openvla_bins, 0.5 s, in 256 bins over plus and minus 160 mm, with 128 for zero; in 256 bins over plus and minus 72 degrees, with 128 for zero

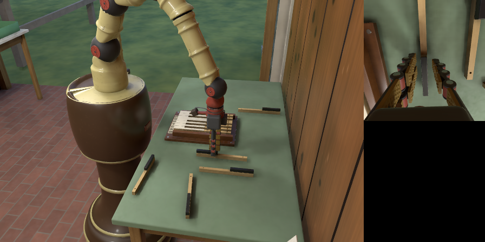R 132 115 1299, 3 85 52, -22 51 -83, 29. Base. Camera 1640, -3 -85 -52

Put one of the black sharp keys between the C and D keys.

128 129 130 128 128 128 0 128 128 128
